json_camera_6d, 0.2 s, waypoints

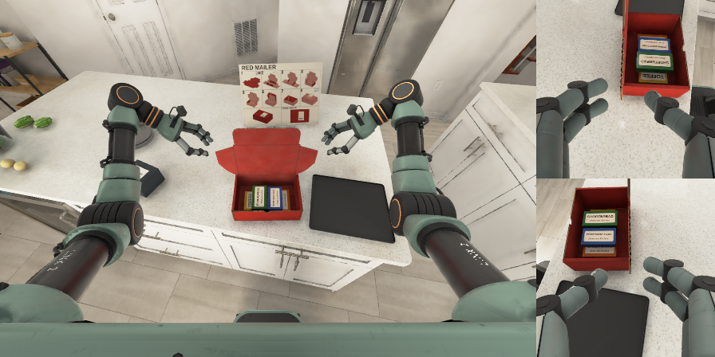R 205 -110 658, -70 45 55, -4 -80 60, 35, tips 0 -27 145, 12 26 146, -12 26 146. L -207 -107 651, 71 40 58, 3 80 -59, 37, tips 0 28 145, 12 -26 147, -12 -26 146. Base. Head 0 52. Camera 687, 0 -61 -79
{"right": {"position": [0.205, -0.110, 0.658], "rotation": [-0.710, -0.399, -0.580, -0.043, -0.798, 0.601], "gripper": 0.035, "thumb": [0.000, -0.027, 0.145], "index": [0.012, 0.026, 0.146], "middle": [-0.012, 0.026, 0.146]}, "left": {"position": [-0.207, -0.107, 0.651], "rotation": [0.705, -0.437, -0.558, 0.027, 0.803, -0.595], "gripper": 0.037, "thumb": [0.000, 0.028, 0.145], "index": [0.012, -0.026, 0.147], "middle": [-0.012, -0.026, 0.146]}, "base": [0.000, 0.000, 0.000], "head": [-0.001, 0.906]}

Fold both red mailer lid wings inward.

{"right": {"position": [0.203, -0.112, 0.659], "rotation": [-0.711, -0.400, -0.579, -0.042, -0.798, 0.602], "gripper": 0.036, "thumb": [0.000, -0.028, 0.145], "index": [0.012, 0.026, 0.146], "middle": [-0.012, 0.026, 0.146]}, "left": {"position": [-0.208, -0.107, 0.653], "rotation": [0.704, -0.439, -0.559, 0.028, 0.803, -0.595], "gripper": 0.037, "thumb": [0.000, 0.028, 0.145], "index": [0.012, -0.026, 0.147], "middle": [-0.012, -0.026, 0.147]}, "base": [-0.001, 0.001, 0.000], "head": [-0.001, 0.906]}
